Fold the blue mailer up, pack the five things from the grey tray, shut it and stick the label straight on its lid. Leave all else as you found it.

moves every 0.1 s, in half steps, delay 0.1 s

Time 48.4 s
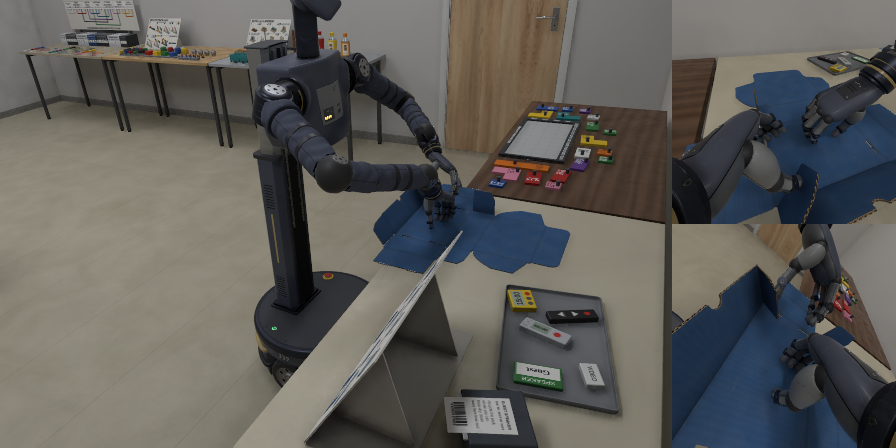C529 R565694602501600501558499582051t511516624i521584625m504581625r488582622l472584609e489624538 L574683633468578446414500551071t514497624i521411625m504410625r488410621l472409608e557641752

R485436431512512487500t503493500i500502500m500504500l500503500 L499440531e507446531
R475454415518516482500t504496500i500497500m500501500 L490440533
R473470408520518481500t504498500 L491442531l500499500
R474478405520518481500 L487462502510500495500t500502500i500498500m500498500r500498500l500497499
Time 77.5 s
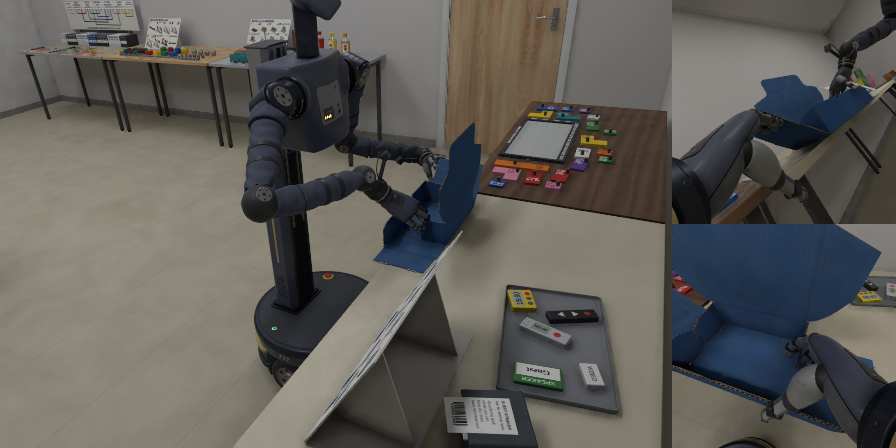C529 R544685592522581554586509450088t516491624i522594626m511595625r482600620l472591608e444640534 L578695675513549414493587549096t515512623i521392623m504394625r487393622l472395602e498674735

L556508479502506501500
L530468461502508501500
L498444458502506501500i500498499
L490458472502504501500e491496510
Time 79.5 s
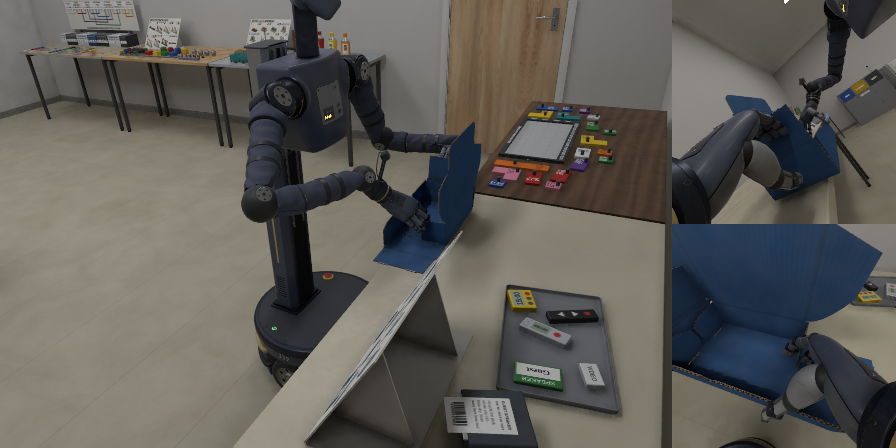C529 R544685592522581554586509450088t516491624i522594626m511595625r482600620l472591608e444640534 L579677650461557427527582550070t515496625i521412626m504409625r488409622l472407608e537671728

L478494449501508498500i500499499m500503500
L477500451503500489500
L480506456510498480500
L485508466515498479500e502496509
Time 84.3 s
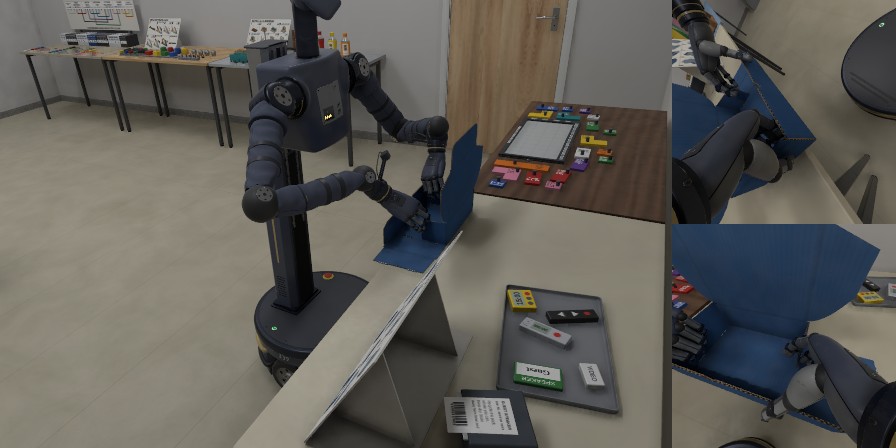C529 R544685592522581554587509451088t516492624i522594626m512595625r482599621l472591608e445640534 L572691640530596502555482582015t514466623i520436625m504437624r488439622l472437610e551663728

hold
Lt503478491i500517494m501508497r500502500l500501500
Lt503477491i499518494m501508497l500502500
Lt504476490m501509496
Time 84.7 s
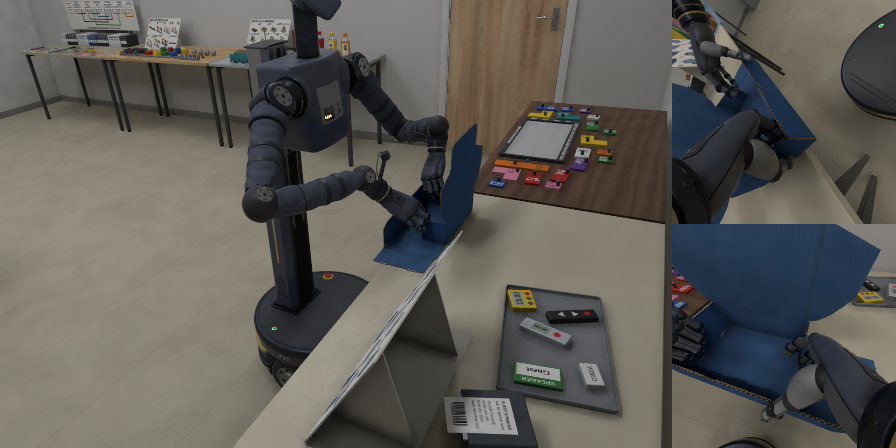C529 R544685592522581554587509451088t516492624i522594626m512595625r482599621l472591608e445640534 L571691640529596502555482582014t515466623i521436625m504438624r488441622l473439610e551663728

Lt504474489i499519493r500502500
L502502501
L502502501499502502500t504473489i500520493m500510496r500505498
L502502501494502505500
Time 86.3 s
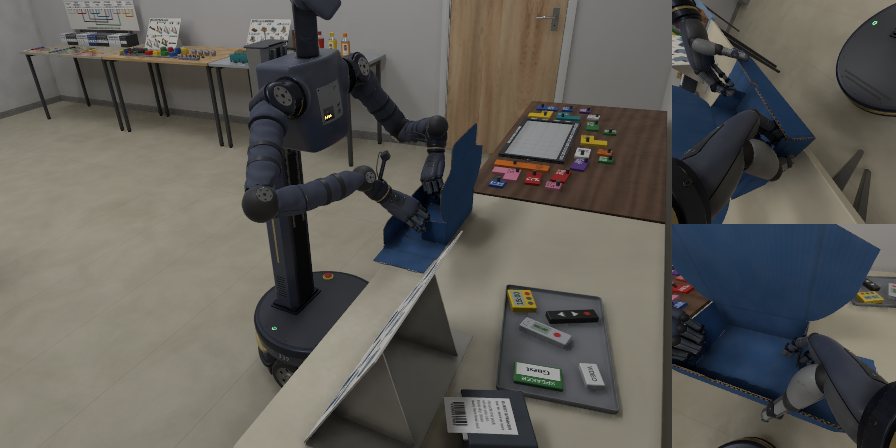C529 R544685592522581554587509451087t516492624i522593626m512594625r482599621l472591608e445640534 L571691640530595503555480581011t515465623i520438625m504439624r487443621l473440610e552664727

L502502501498500501500
L502502499t504475489m501510495l500501500
hold
Lt503479491i501516494m500509496
L502506499t502483494i501513496m500508497r501502500
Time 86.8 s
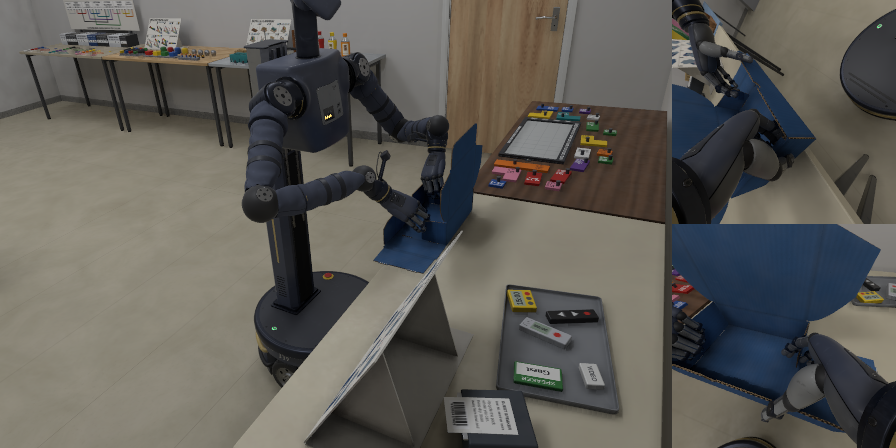C529 R544685592522581554587509451087t516492624i522593626m512594625r482599621l472591608e445640534 L571691640529596502555481581011t515464623i520438625m504440624r487443621l473441610e551664728

Lt502487495i500511496m500507497r500501500
Lt501489497i499510497m500505498
L502506501t501490497
Lt501491498
Lm501504498
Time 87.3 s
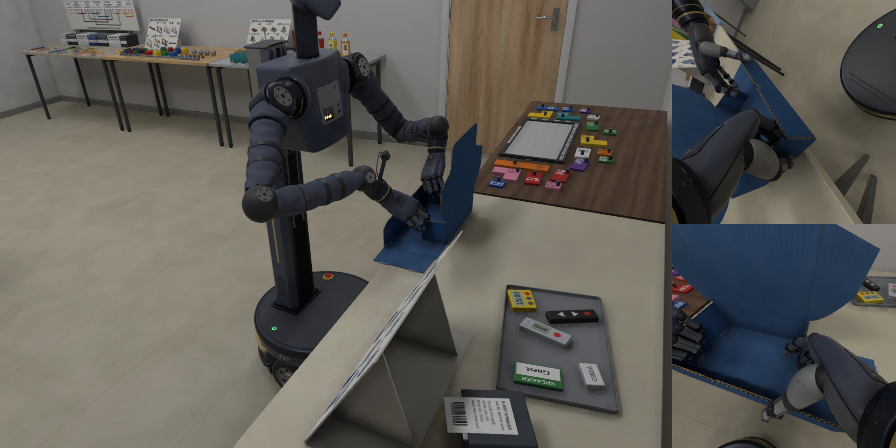C529 R544685592522581554587509451087t516492624i522593626m512594625r482599621l472591608e445640534 L571691640530596502555481581012t515466624i521438625m504440624r487443621l473441610e551664728

Rt499506501i499499500m492500500 Lt501492498i500509497
R494522498508504507500t499508502i499497500m492499500
R490520499t499508502
R490516499507502506500i499497500m493499500l500499500
R492514500507502504500 Lt501492498
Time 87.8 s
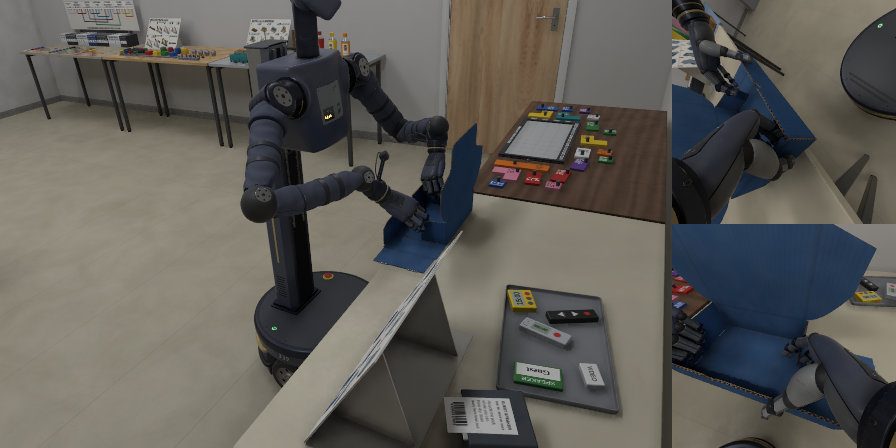C529 R543685592522581553586509450082t517495625i522590626m511594625r482600621l472591608e443640534 L571691640530596502555481581012t515466624i521438625m504440624r487443621l473441610e551664728

R492512500506502502500
R492508500
R491506502503502503500t498505500r506489501 Lm500503499
R493504502504502501500t499505500i499499500m494499500 Lr501500500
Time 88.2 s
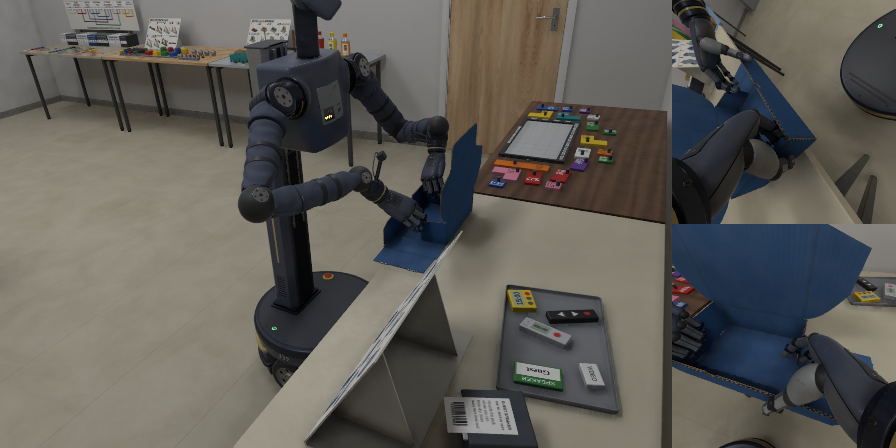C529 R542685592523581553586508450076t516500626i522589626m510593625r482598621l472590608e442640534 L571691640529596502555481581012t515467624i521438625m504440624r487443621l473441610e551664728

Rt499505500i499498500m494498500r505490501
Rt499506500i499496500m494497500r505490501l500499501
R501504498t500507500i500496500m498497500r501501500l500503499
R501504498501502502500t500507500i500496500m498496500
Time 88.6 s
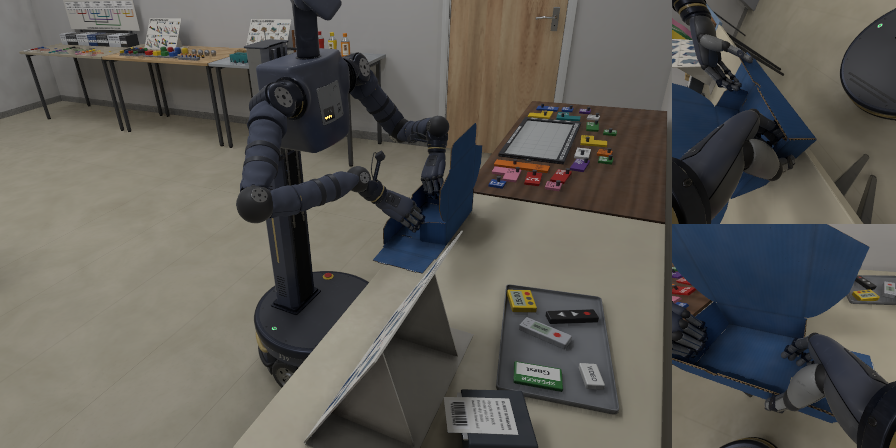C529 R541685592524581554586508450066t515507626i521586626m506590625r486589622l472591609e441640534 L571691640529596502555481581012t515467624i521438625m504441624r488443621l473441610e551664728

Rt500507499i500495499m499496500r501498500l500501500
Rt500508499i500494499m499495500r501492500l500497500
Rt500508499i500494500m500495500l499496500
R499490498t500503499i500499500m500499500r500497500l499498500
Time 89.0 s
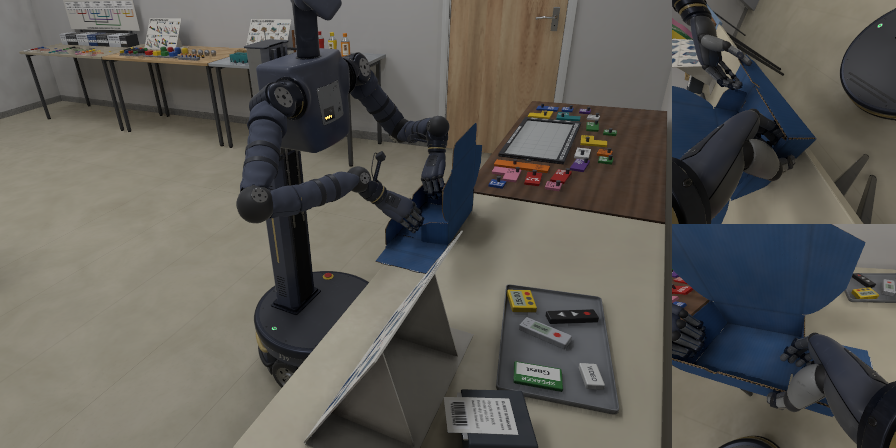C529 R541686592524581554585510449052t516515625i521579625m504585625r488584622l473587609e441640534 L572691640529596502555481581012t515467624i521438625m504441624r488443621l473441610e551664728

R498474493t500493500i500508501m500505501r500505500l500503500
R497446491t500485499i500514500m500509500r500510500l500507499e499466481
R495424490t499497500i500497500m500497500r500497500l501501500
R504440499494490500500i500497500m500495500r500496500l501494501
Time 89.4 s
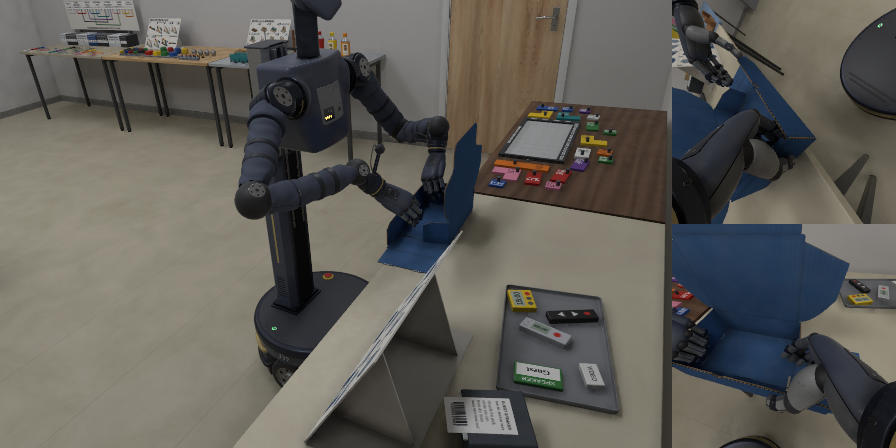C529 R541677591524581554585509449068t515506625i521588626m504590625r488590622l472592608e441636532 L572691640529596502555481581012t515467624i521438625m504441624r488443621l473441610e551664728

R517470511485478500500t500504500m500495500l500495501
R526486516482474499500t500503500i500496500m500495500r500495500l500498500
R528490517480474498500t500503500m500495500l499502499
R528490517480474498500m500495500r500495500l499503498
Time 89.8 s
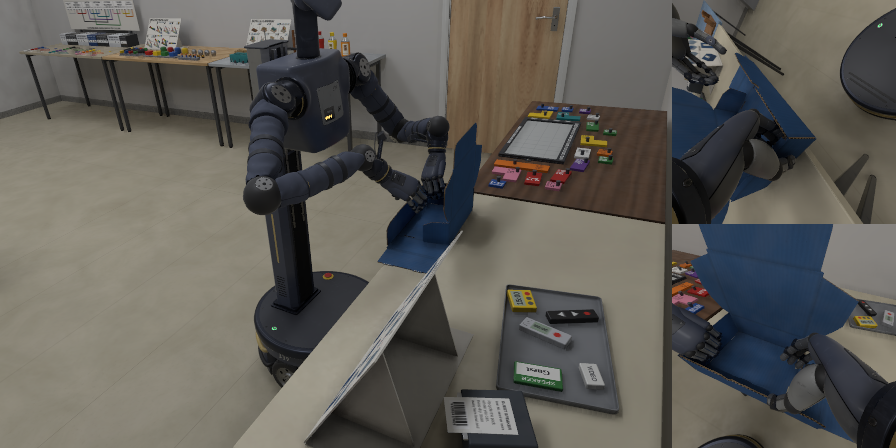C529 R544670593516586548592504462056t515511625i521581626m504582625r488582622l474583611e447633530 L572691640529596502555481581012t515467624i521439625m504441624r488443621l473441610e551664728

R526490518480474498500t500503500i500495500m500495500r500495500l499503498
R526488518480474498500t500503500i500494500m500495500r500495500l499503498
R526488518480474498500t500504500i500494500m500495500r500495500l499507498 Lt499492497i500507498r500501500
R526490518480474498500t500505500i500494500m500495500r500494500l499508498
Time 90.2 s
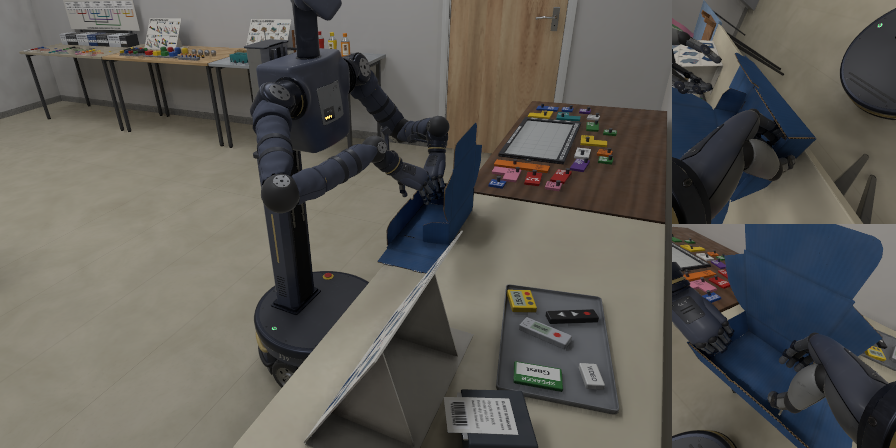C529 R549668596509593537598498481045t515514625i521574626m504576625r488576622l473582611e458632530 L572691640529596502555481581012t515467624i521439625m504441624r488443621l473441610e551664728

R526490516480474498500t500505500i500494500m500495500r500494500
R526490518481474501500t500505500i500493500m500495500r500494500
R526490518482474499500t500505500i500493500m500495500r500494500e550480507 L500502500
R527490521480472498500t500506500i500493500m500495500r500494500
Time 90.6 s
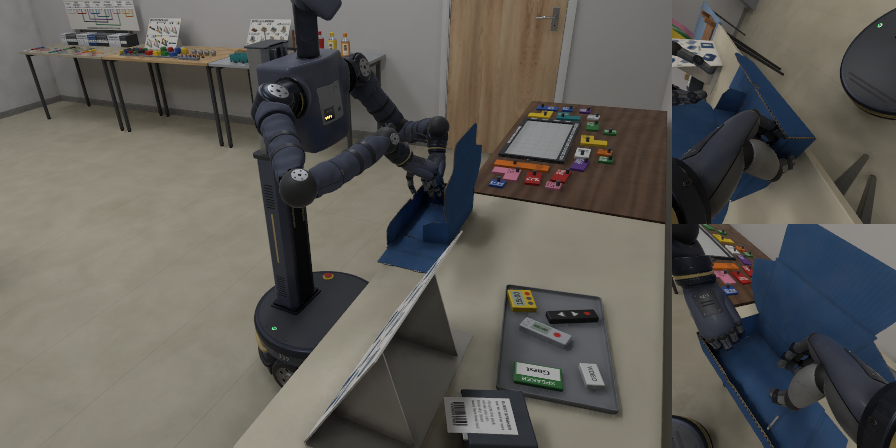C529 R556666600503598522600496504031t515521625i521565626m504569625r488568622l472590609e472628532 L572691640529596502555481581012t515467624i521439625m504441623r488444621l473441610e551664728

R527490521480472498500t500506500i500493500m500495500r500494500
R527492521482472497500t500506500i500493500m500495500r500494500
R529496523484472497500t500506500i500493500m500495500r500494500
R530498526484472497500t500506500i500493500m500495500r500494500
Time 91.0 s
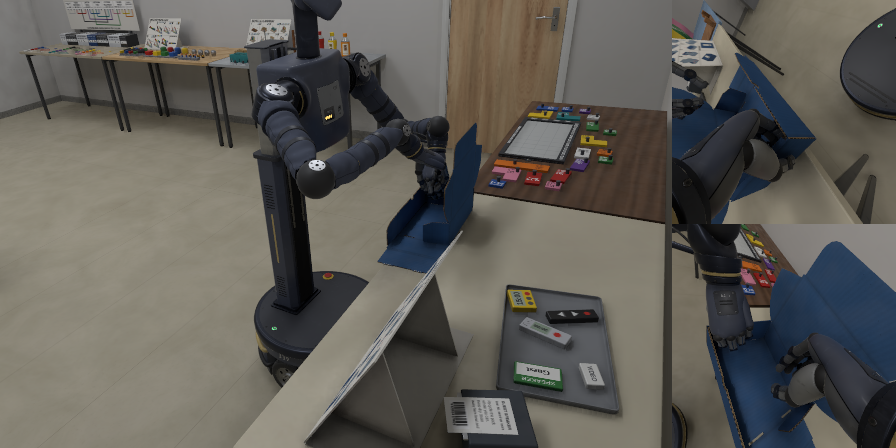C529 R562664604502600508597496526016t515528625i521557626m504563625r488560622l472590609e482625535 L572691640529596502555481581012t515467624i521439625m504441623r488444621l473441610e551664728

R531500528487472496500t500506499i500494499m500495500r500494500
R534504533490470497500t500506500m500495500r500494499
R537508538492468498500t500505500m500495500r500494499
R540512541493468496500t500504500m500495500
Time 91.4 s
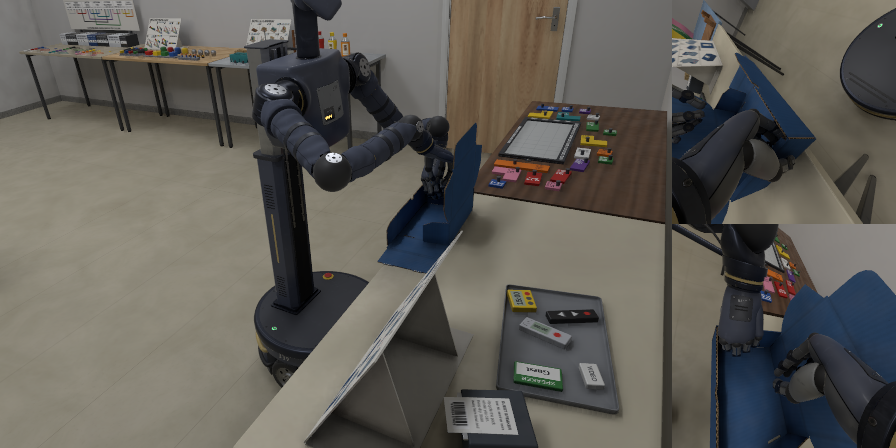C529 R568665610503600501589497545004t515534625i521550625m504557626r488554622l472590609e490623538 L572691640529596502555481581012t515467624i521439625m504441623r488444621l473441610e551664728

R541516544495468494500t500505500m500495500r500498500
R541516544497468495500t500505500m500495500e544496534
R541516544499468496500t500505499
R541516544499468496500t500507498i500496499m500498499
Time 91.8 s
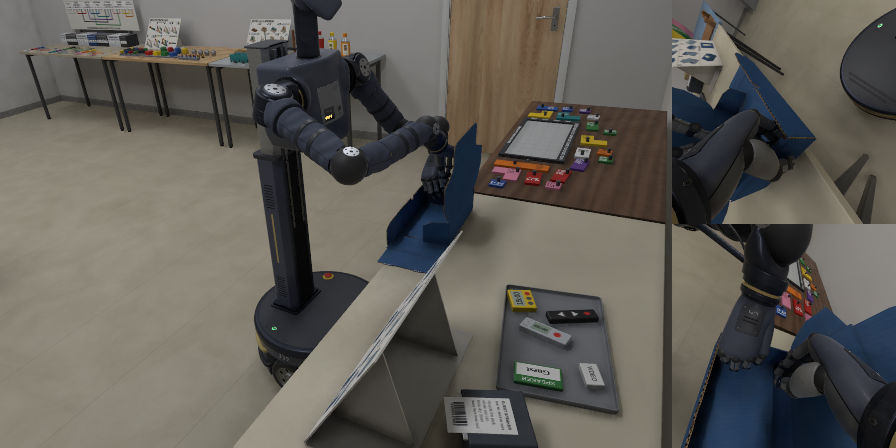C529 R577668619506600498575497566000t515539625i521551625m504551626r488551621l472590609e500623545 L572691640529596502555481581012t515467624i521439625m504441623r488444621l473441610e551664728

R541516546499468498500t502517493i499490496m500495497
R541516544497466497500t501514495i499491497m500497498
R541516544497468495500t501504499i500497499m500499500
R527510529499480496500t501502499
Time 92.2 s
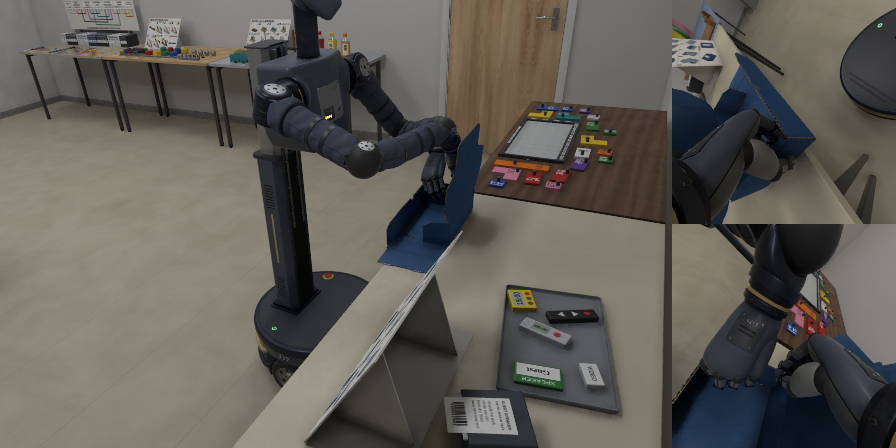C529 R586672629508600498556497582000t514543624i521551626m504549625r488550621l473590609e510624556 L572691640529596502555481581012t515467624i521439625m504441623r488444621l473441610e551664728

R509504511501492498500i500497499
hold
R501500498
hold
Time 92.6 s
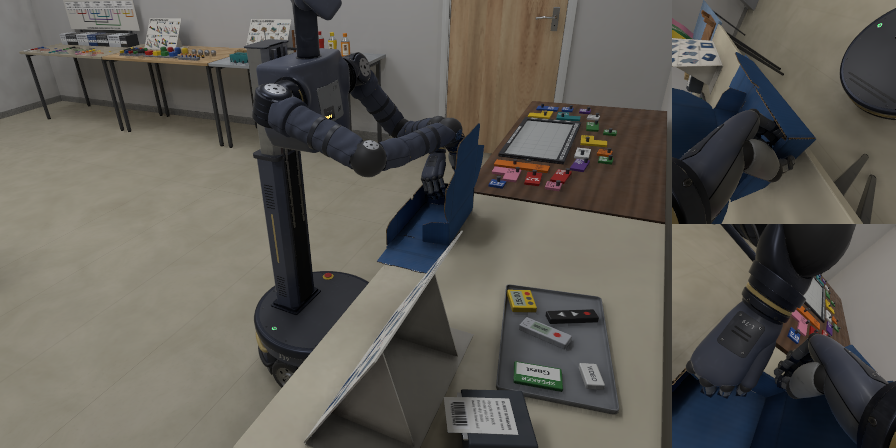C529 R589673632509600499551496586000t515541624i521551626m504549625r488550621l472590609e513625560 L572691640529596502555481581012t515467623i521439625m504442623r488444621l473441610e551664728

hold
hold
hold
R498500499
R498498499
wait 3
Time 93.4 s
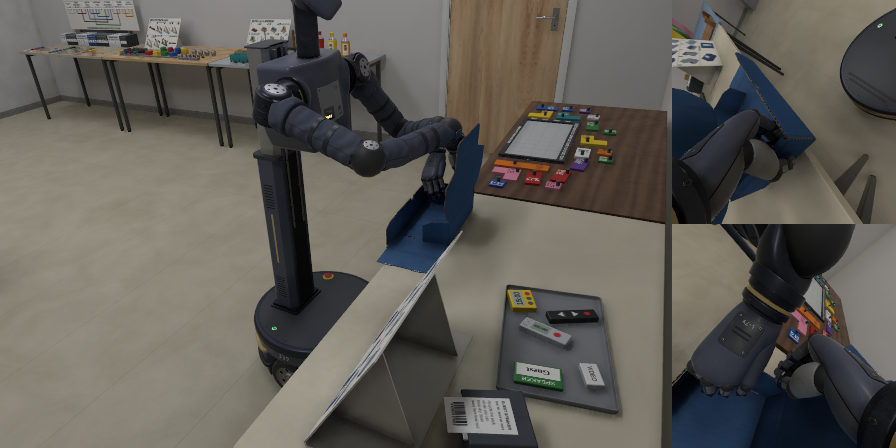C529 R588673632509600499551496586000t515541624i521551626m504549625r488550621l472590609e513625560 L572691640529596502555481581012t515467623i521439625m504442623r488444621l473441610e551664728

R481500467501500504500 Lt501487497i499509497m500503499r500501499
R462500432502500507500 Lt502477492i499514495m500506498r500502499
R454502415502500507500e448498438 Lt503472488i499517493m500507496r500503499
R454504415503500509500e446494442 Li499517493m500507496
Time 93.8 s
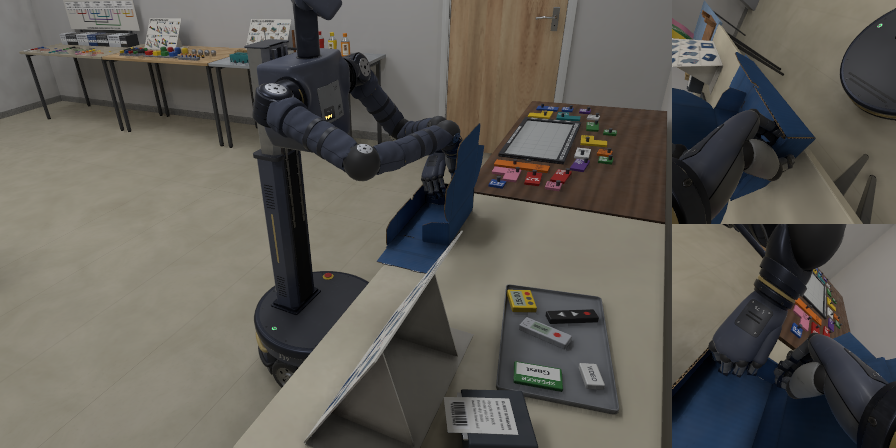C529 R583673623506600500551497586000t515541624i521551626m504549625r488550621l472590609e508625555 L572691640529596502555481581009t515464623i521440625m504442623r488445621l473441610e551664728

R457516422503502509500 Lt502477491m500508497l500502500
R456532430502502507500 Lt501485495i500514495m500506498
R460554446501504504500 Lt502485495
R464572460501506502500 Lt502484494m501506497
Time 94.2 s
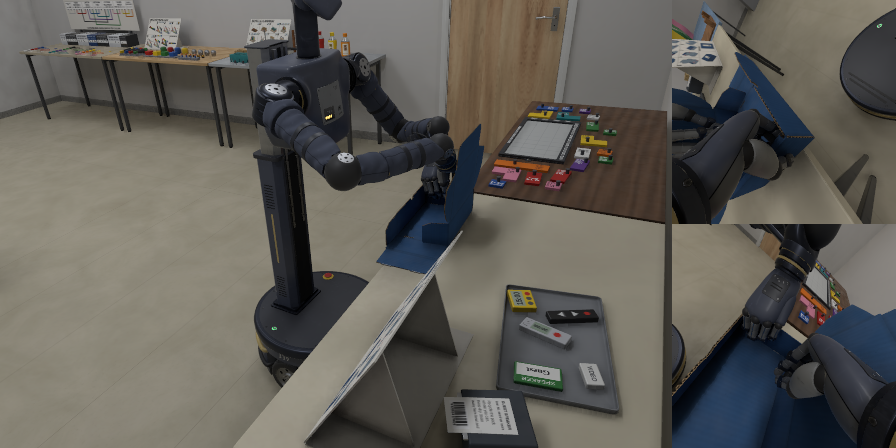C529 R573677607502600501552498585000t515541624i521551626m504549625r488550621l472590609e496626544 L572691640529596502555481581007t514464623i520440625m503443623r488445621l473443610e551664728

R467582471501506502500 Lt502483494
R472580475499506502500
R481558486
R493532496
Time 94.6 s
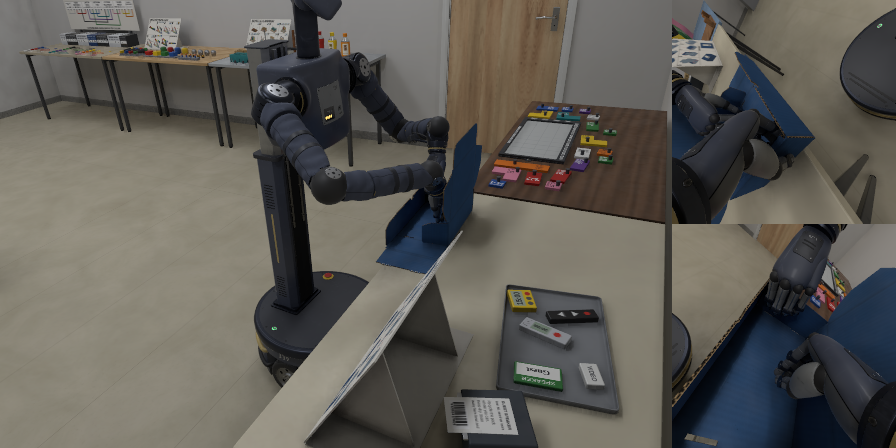C529 R566695600501600502556498583000t515541624i521551626m504549625r488550621l472590609e486635541 L572691640529596502555481581007t515464623i521441625m504443623r488446621l473443610e551664728

R500522500
R502520501
Rt501509497i499494498m500499499 L500500500495500503500
R498518499t502521491i498488494m500496497l500499500 L502498501493500504500t502480493i499515495m500507497l500501500
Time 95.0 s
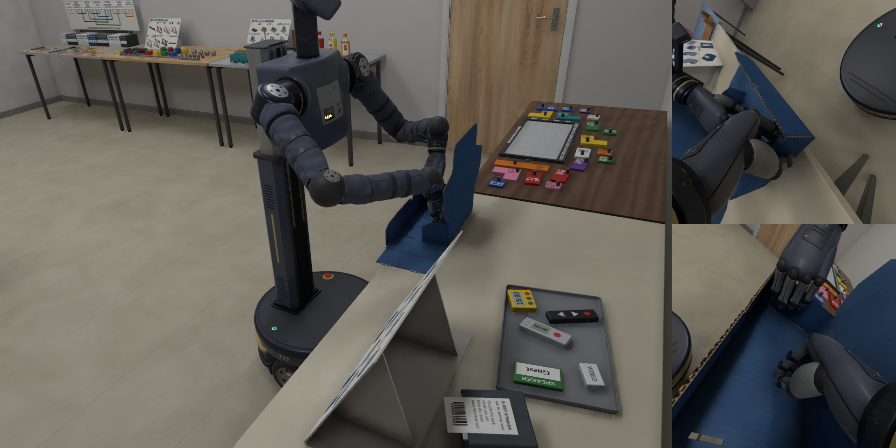C529 R567697600501600502556498583000t515541624i521551626m504549625r488550621l472590609e486636542 L571691640529596501555482582007t515464623i521441625m504443623r488446621l473443610e551664728

Rt504532484i498482491m501493496 L501496502492500506500t503477491i499516494r500503499
Ri499482491l500499500 L502494501490500505500t502479492i499515494
R500516500l500498501 L502494501490500505500t502481493
Rm500493496l500497501 L502492501490500505500t502483494i499514495
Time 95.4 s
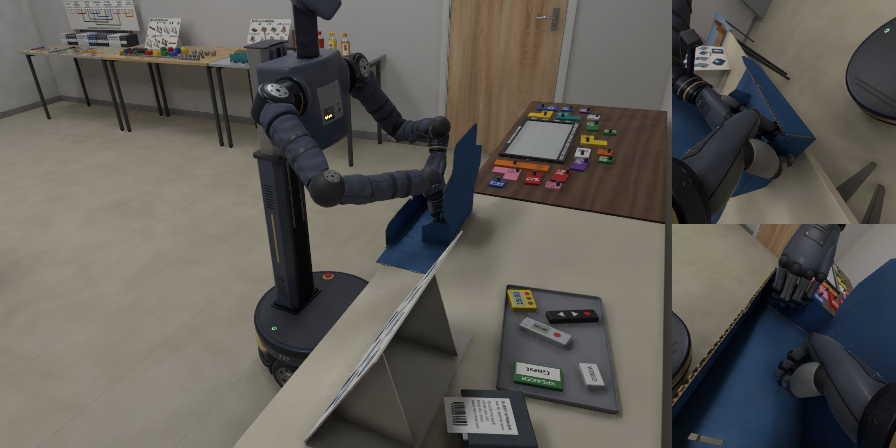C529 R567697600501600502556498583000t514544623i520550625m505549624r488550621l472589609e486636542 L572691640526597495556489582006t515464623i521441625m504443624r488445621l473444610e549664730

Rl500498500 Lm501506497
Rl501500500 Li500513495
Rl501500500 L501496498505500497500t502479492i500515494m501508497r501504498l500501500
L499498498510500495500
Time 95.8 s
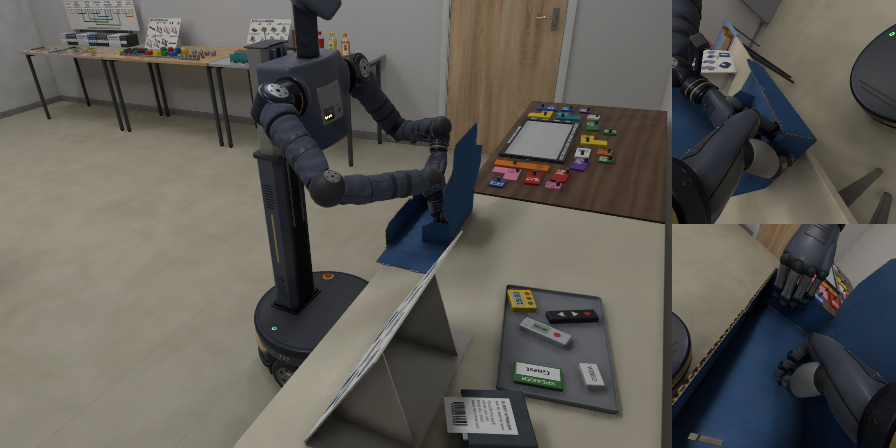C529 R567697601501600502556498583000t514544623i520550625m505549624r488550621l472588610e486636542 L572691640524597494556491583006t515464624i521442625m504444624r488446621l473444610e549664731

Rl500501500 L499498498512500493500t502477491
Rl500501500 L499500498515500492500t501480493i498513495m500506497r500502499
L499500498515500492500
Rl501500500 L499500498512500493500
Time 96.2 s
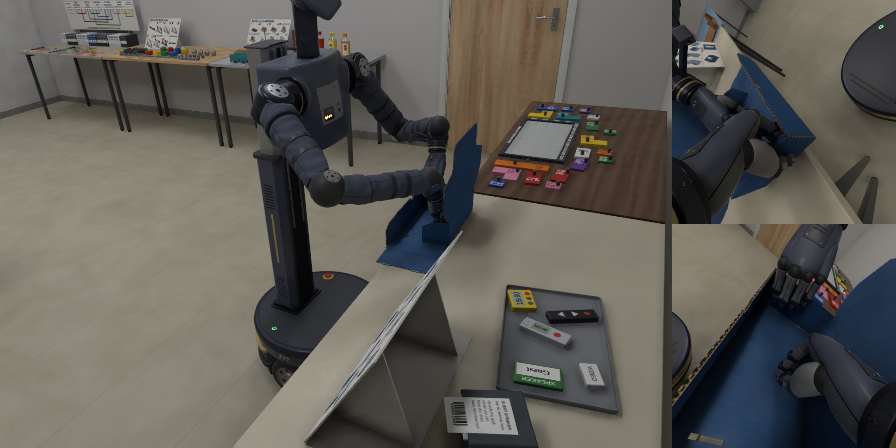C529 R567697601501600502556498583000t514544623i520550625m505549624r488550621l472588610e486636542 L571691640530595504555480581006t515464624i520443625m504445623r488447620l473445610e552663727

Rl500501500 L501502498502500499500
L502502501493500504500
hold
hold
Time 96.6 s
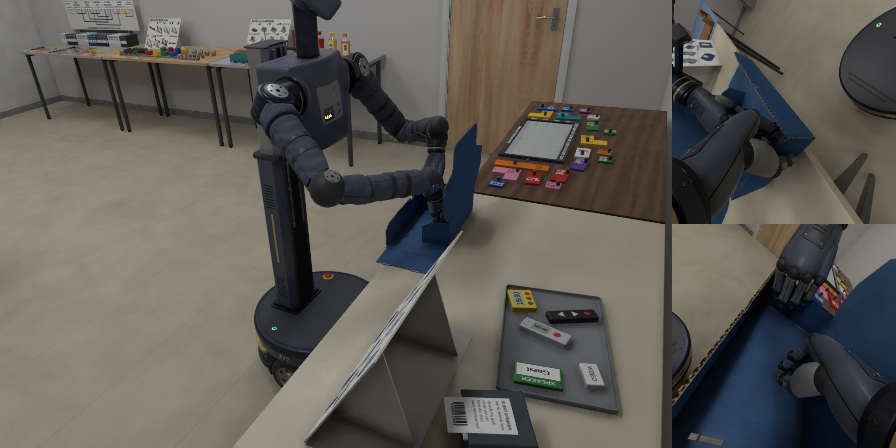C529 R567697601501600502556498583000t514544623i520550625m505549624r488550621l472588609e486636542 L571691640530595502555481581005t515464624i520443625m504445623r488447620l473445610e552663728

hold
R501482498500498500500t504524488i499486493m499494497e504484493 Lt501484494i500510496m500504498r500500501
R503448497500496500500t504520491i499488495m499495498 L502504501t500487496i501509497m500503499r500499500
R509420498t503517493i499488495m500496498 Lt500488496
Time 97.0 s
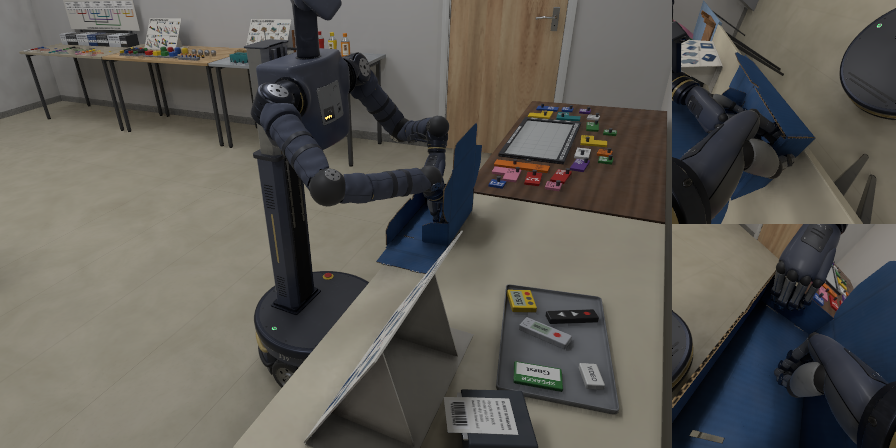C529 R567694600501600502555498583000t514545623i522551625m504548624r488550621l472588610e486635541 L571691640529596502555481581006t515464624i520443625m504445623r488447621l473445610e551663728

R508418500498496499500t503514494i498489496m501497498l501501500 Lt500487496i500508497r500501500
R514422508498496499500t503513495i499489496 Lr500499501
R521430521501496498500t502512495i498490496m500497499
R530452540499496496500t502511496i499490496m500497499 Lt500488496r499500500
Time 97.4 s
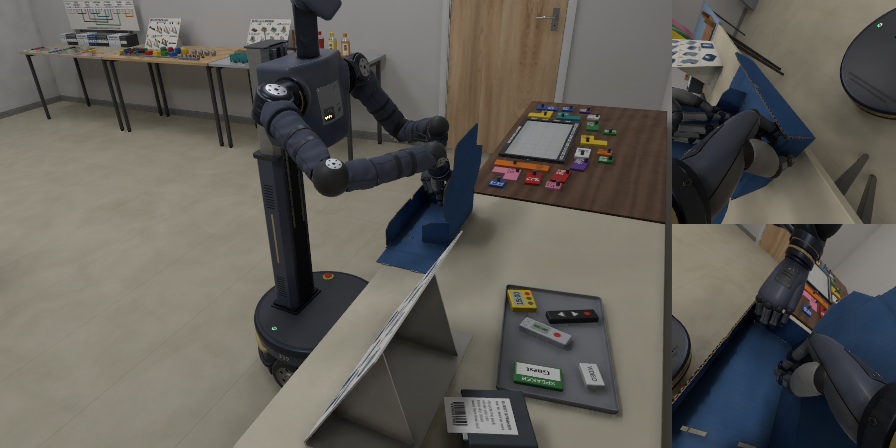C529 R570675602502600501553498585000t514545623i521552626m504549624r488550621l472589609e490626540 L572691640530595502555481581006t515465624i521443625m504445624r488446621l473445610e551663728

R539472558497494495500t502510496i499491496m500498499e552484530
R543486567497494495500t502503499i500495498m501500500e556488538 Lr500501500
R544490570498496493500t501500499i500498499m500501500e554494543 Li500507497m500502499
R540498568498496493500i500497499e549500546
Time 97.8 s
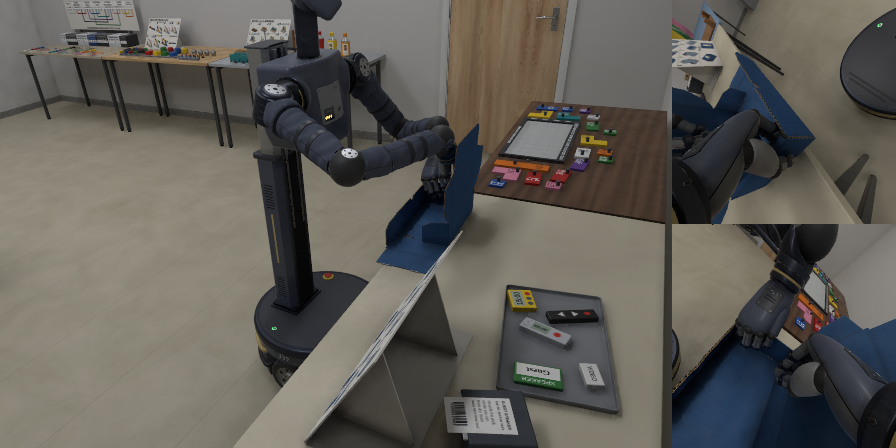C529 R579671616506600500549497587000t515543624i521552626m504550625r488550621l472589609e502624548 L572691640530595502555481581006t515465624i521443625m504445624r487447621l473445610e551663728

R540504568498496493500e548502550 L500504500t500489496
R538514568
R535520563
R522514538m501500500
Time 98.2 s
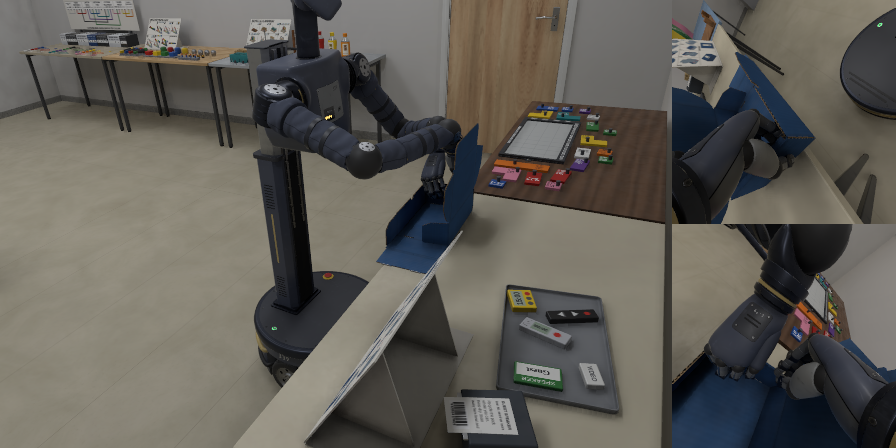C529 R587673630509600499547497588000t514542623i521551626m504550625r488550621l472589609e512625559 L572691640530595502555481581006t515465624i521443625m504445623r488447621l473445610e551664728

R507504512
Ri500498499
hold
R500502500
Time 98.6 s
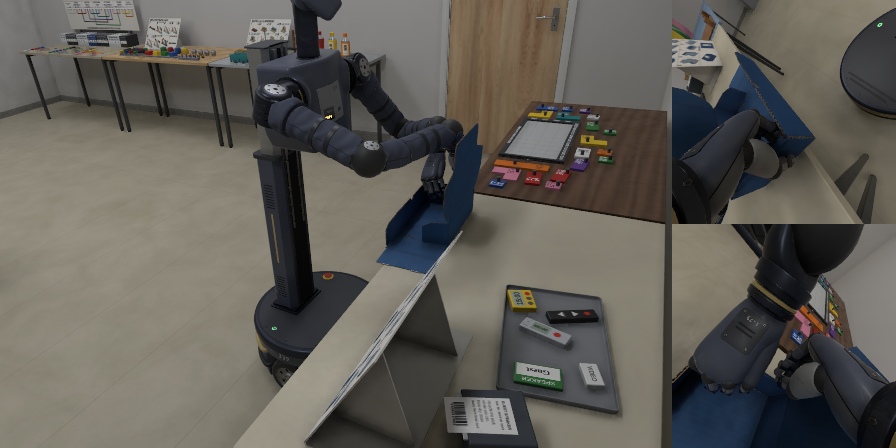C529 R588674632509600499547496588000t515542623i522551625m505550625r488550621l472589609e513625561 L572691640530595502555481581006t515465624i521443625m504445623r488447621l473445610e551664728

R500512500500502500500
R501522498
R501524498
R501522498
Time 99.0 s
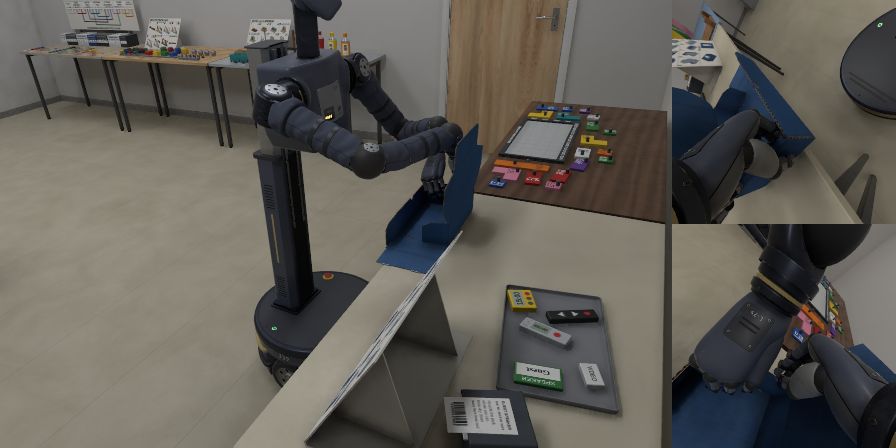C529 R588678632509600499548496587000t515542623i522552625m505550625r488550621l472589609e512627561 L572691640530595502555481581006t515465624i521443625m504445623r488447621l473445610e551664728

R500520500
R501526498t501505499i499495499m500498500r500497500
R501534498i499494499
R499542498r500497500
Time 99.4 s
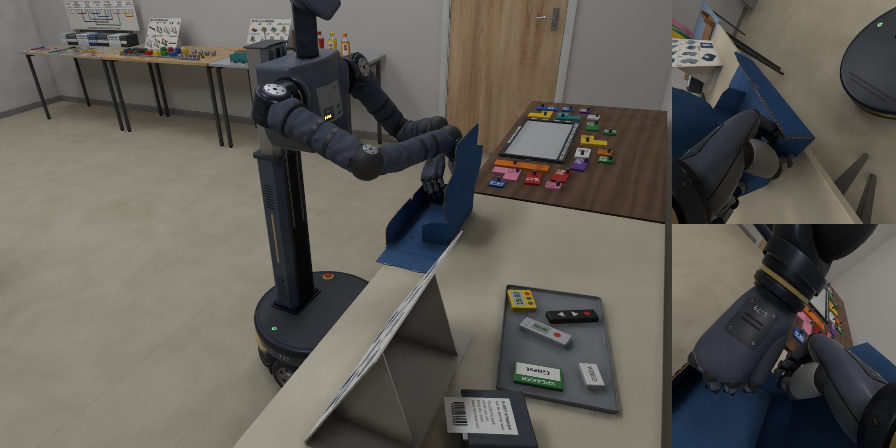C529 R589678632511599499548495588000t514541624i521550626m505548624r488548621l473589609e512628562 L571691640530595502555481581006t514465624i521443624m504445623r488447621l473445610e551663728

R499550496t501507498i499495498
R500556494 Lt502489497i499506498
R498558493t502509498i499495498
Rt502511497
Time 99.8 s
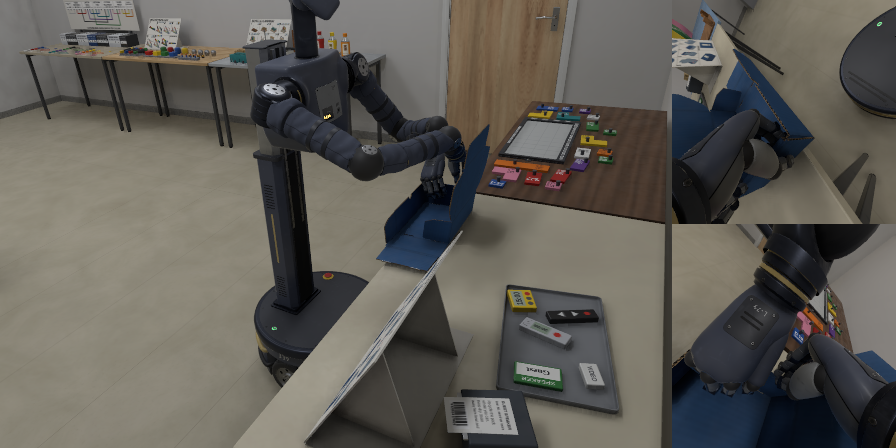C529 R589679633512599500548494587000t514540624i521549625m505548623r488547621l473589609e512629562 L571691640530595502555480581006t514466624i521444624m504445623r488447621l473445610e551663728

Lt503487496
Rt502513496i499493498m500499501
hold
Rt502510497i500495498
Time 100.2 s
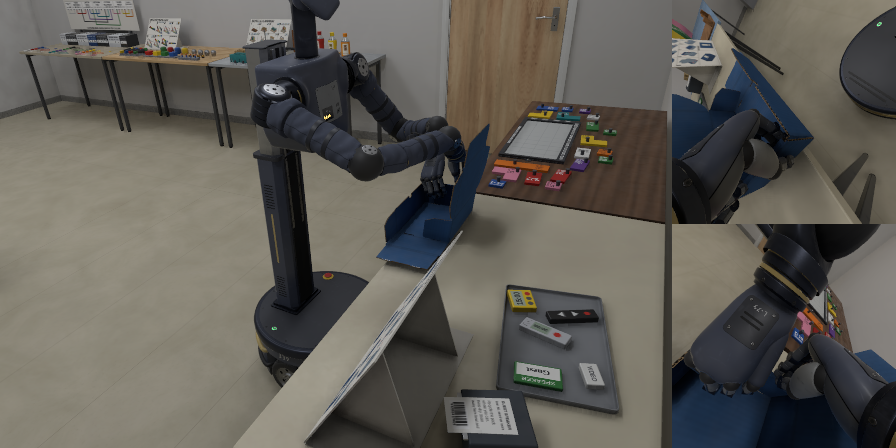C529 R589679633512599500548494587000t514540624i520549625m504548623r488547621l473589609e512629562 L571691640530595502555480581006t514466624i521444625m504445623r488447621l473445610e551664728

Rt502508498i500496499m500500502
Lt504487496
hold
R497544491
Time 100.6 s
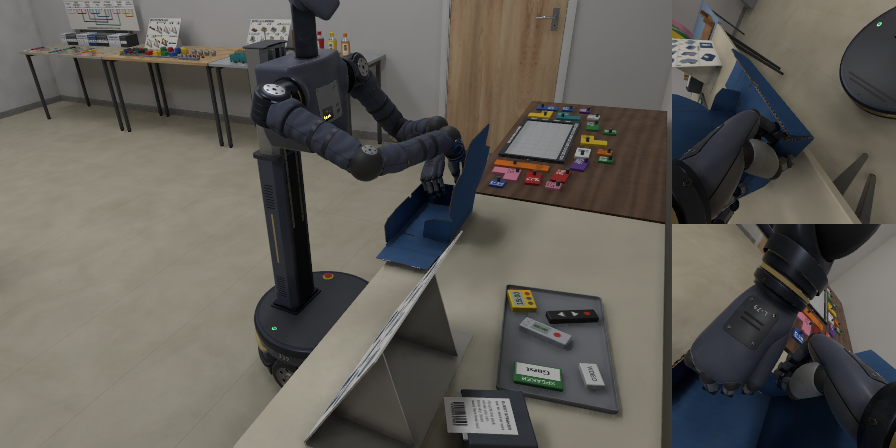C529 R589679633512599500548494587000t514540624i521549625m504548623r488547621l473589609e512629562 L571691640530595502555480581006t514466624i521444625m504445623r488447621l473445610e551664728

R497518491
R498492493500498506500e502486494
R499466498
R500456500i499496498m500499499r500504500
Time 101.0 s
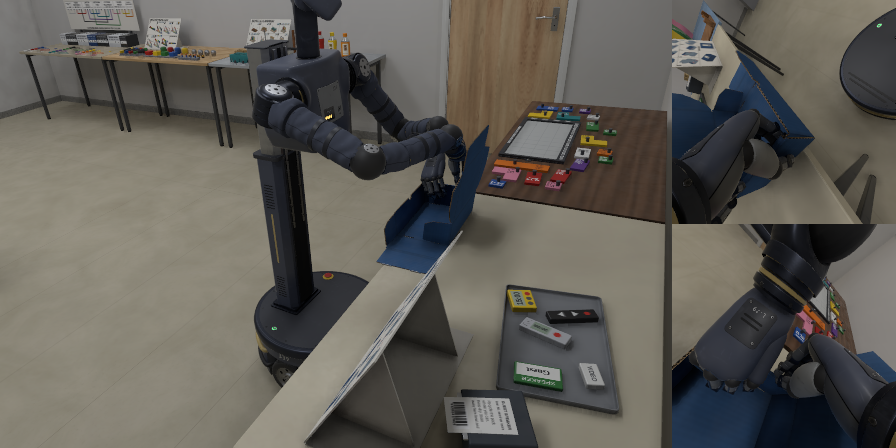C529 R588675632509600499548496588000t514542624i521550626m504549625r488547621l473589609e513626561 L572691640529596502555481581005t515465624i521444625m504445623r488447621l473445610e551664728

R498472499t501508498
Rt502509497i499494498
Rt502510496m500498499
Rt502511496i500492497
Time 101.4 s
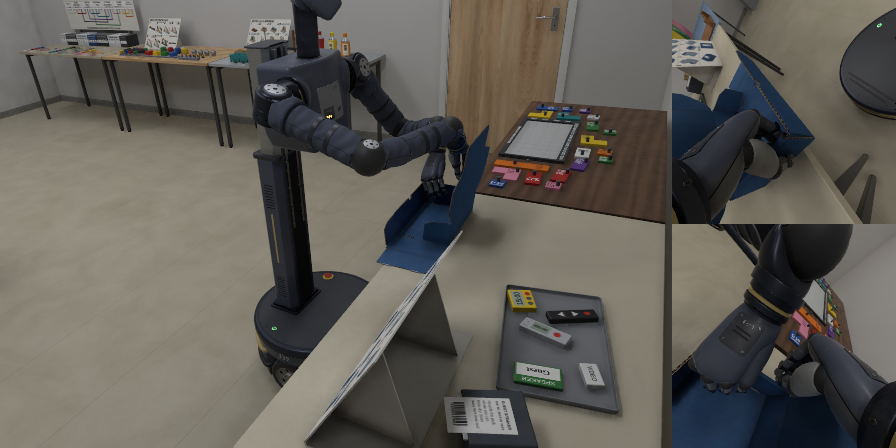C529 R588672632509600499547496588000t514543624i521552626m504549625r488551621l473589609e513624560 L571691640529596502555481581005t515465624i521444625m504445623r488447621l473445610e551663728

Rt502509497i500493497m500498499
Rt502510497
Rt501502499i500497499m500499500
R502514501t501501499i500497499m500499500
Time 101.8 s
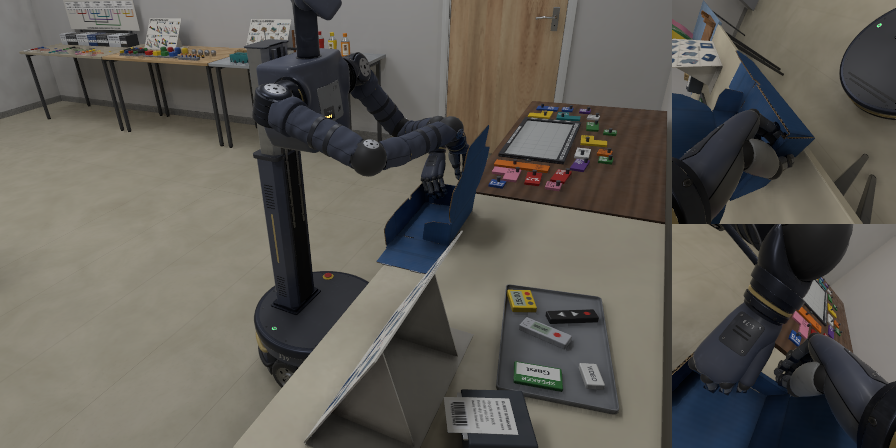C529 R588672632509600499547496588000t514544624i522551626m504549625r488551621l473589609e513624560 L571691640530596502555481581005t515465624i521444625m504445623r488447621l473445610e551663728

R502534501m500499500
R502540501500502500500i499497499
R500530500i499498499
R501522498
